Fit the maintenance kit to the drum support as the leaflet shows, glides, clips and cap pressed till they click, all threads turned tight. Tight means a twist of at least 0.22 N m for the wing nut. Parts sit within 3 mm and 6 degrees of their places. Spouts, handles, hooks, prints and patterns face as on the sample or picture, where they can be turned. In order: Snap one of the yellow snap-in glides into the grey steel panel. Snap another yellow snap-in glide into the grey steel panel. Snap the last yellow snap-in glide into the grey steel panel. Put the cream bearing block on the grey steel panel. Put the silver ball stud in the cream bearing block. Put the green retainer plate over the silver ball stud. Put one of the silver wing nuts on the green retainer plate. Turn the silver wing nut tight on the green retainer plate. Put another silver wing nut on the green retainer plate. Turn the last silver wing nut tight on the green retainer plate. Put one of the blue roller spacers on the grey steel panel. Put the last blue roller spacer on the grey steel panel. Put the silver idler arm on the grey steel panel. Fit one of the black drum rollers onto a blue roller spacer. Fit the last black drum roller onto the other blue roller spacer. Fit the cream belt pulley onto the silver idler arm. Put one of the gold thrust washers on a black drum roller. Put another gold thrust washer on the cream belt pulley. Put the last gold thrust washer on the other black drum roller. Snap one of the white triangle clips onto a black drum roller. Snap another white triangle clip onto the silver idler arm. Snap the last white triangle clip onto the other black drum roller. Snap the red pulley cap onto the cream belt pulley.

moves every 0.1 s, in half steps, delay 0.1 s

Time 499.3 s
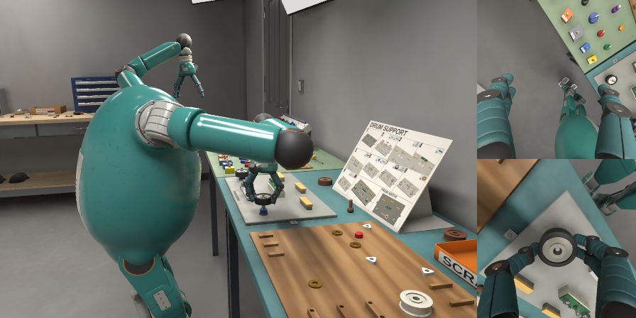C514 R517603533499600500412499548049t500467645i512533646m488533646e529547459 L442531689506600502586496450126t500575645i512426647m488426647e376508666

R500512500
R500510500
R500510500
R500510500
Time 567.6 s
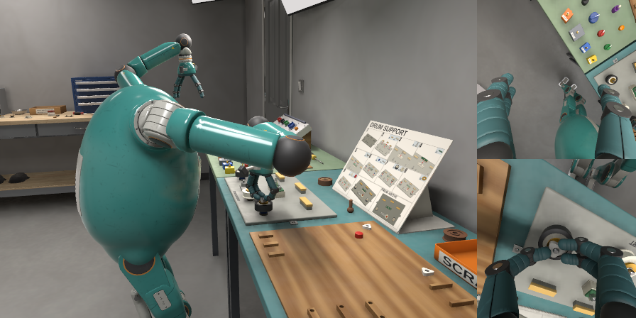C514 R517604533506600500438504578011t500484629i512510630m488513630e528551460 L441531689506600502586496450126t500575645i512426647m488426647e376508666

hold
Rt500526481m500479487
hold
R500528498
R500522498
R500514498
R500506498
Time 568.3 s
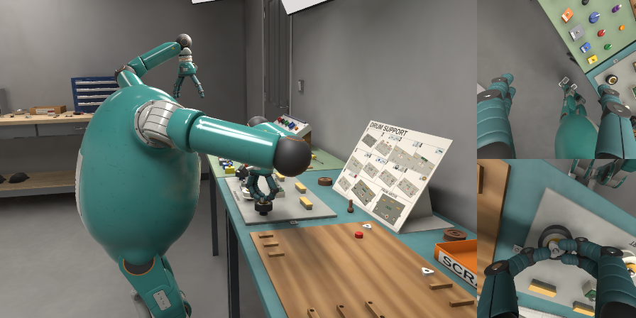C514 R517604533506600499438504578011t500484629i512510630m488513630e529551460 L441531689505600502586496450126t500575645i512426647m488426647e376508666

R500500498t500520486i500482489m500483490
R500500498t500507496i500493497m500494497
Rt500499499i500500499m500500499
Rt500497499i500502499m500502499
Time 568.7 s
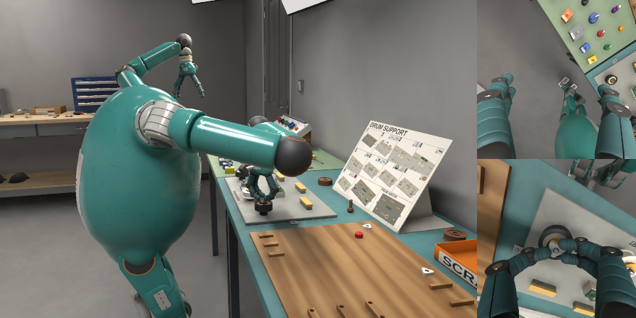C514 R517604533505600499438504578011t500484629i512510631m488513630e529551460 L442531690506600502586496450126t500575645i512426647m488426647e376508666

Rt500496499i500504499m500504499
Rt500494500i500505500m500505500
Ri500509500m500507500
Rt500498501m500505501
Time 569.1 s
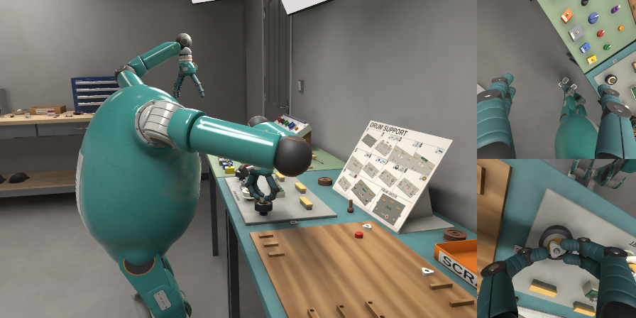C514 R517604533505600499438504578019t500479629i512514630m488517630e529551460 L442531689506600502586496450126t500575645i512426647m488426647e376508666

Rm500503501
hold
hold
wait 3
R500496500
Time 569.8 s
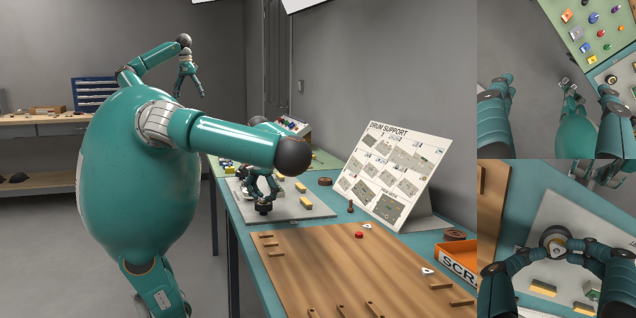C514 R517604533505600499438504578026t500478630i512520630m488521631e529551460 L442531689506600502586496450126t500575645i512426647m488426647e376508666

R500480500
R500464500
R500452500
R500448500
